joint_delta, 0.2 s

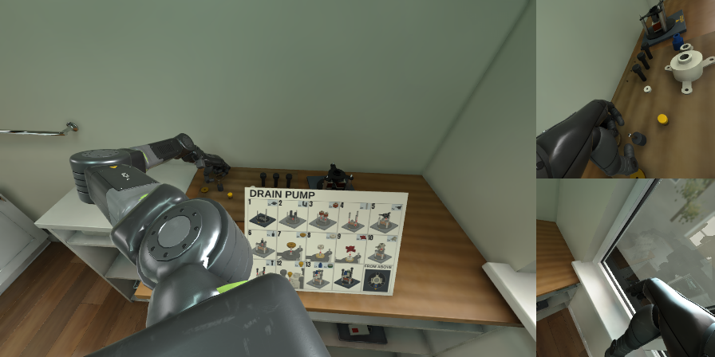R joints 107 49 -65 108 -100 103 -125, 440 -211 1309, 0 0 -100, 100 0 0, 96, tips 15 -12 123, 21 106 124, 4 106 125, -13 107 122, -28 104 102. L joints 106 121 -124 64 124 -44 -58, 116 769 907, 0 0 -100, -96 -26 0, 21, tips 17 -22 107, 17 -72 108, 6 -43 74, -10 -40 66, -21 -39 60. Torso joints 385. Base. Head 65 41. Camera 25 79 1486, 32 69 -65, 91 -42 0

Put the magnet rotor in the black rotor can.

L530497468483505506484496t501498500i501504500m500500500r500500499l500500500 B500500500
